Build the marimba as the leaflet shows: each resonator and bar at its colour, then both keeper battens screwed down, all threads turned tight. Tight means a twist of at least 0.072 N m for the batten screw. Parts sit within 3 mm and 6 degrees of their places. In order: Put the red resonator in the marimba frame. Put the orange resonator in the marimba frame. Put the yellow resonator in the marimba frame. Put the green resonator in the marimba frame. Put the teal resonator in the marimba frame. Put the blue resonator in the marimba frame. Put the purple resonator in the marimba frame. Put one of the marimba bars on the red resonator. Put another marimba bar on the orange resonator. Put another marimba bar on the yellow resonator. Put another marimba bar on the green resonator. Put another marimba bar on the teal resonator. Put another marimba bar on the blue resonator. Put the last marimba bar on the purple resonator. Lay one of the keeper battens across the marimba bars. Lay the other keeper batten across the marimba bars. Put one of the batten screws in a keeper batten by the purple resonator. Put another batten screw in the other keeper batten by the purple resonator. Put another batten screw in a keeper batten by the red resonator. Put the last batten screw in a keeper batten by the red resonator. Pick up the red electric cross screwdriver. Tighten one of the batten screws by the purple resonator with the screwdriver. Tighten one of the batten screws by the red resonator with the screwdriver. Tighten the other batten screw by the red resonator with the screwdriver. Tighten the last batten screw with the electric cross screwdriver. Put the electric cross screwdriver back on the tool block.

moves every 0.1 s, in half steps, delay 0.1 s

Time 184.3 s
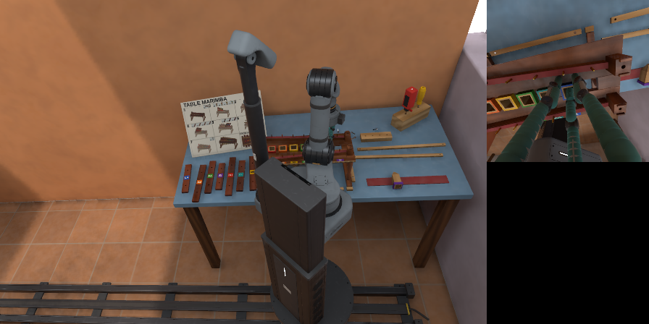C547 R552796529501600500590499543026e537683487

R503460500
R520442498501498504500
R540434493502496511500
R570444487508494523500
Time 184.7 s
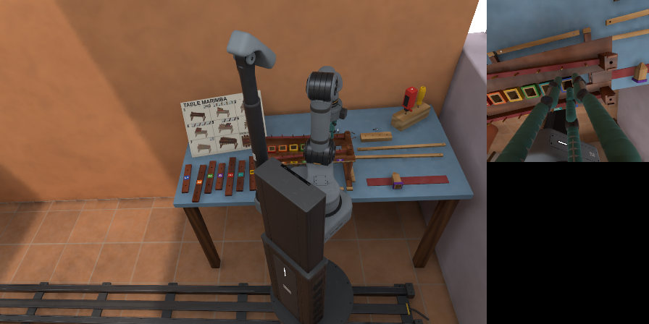C547 R555785528497600502589502545026e538683480

R594464481513492529500
R606480475520490530500
R604492471526488531500
R602510462532490531500
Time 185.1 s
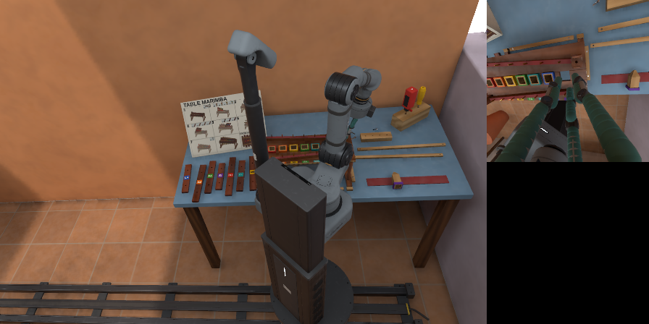C547 R576779523475596515584513552026e556683475

R599526457536492530500
R594542451542494527500
R584552446546496523500
R574560442549500517500
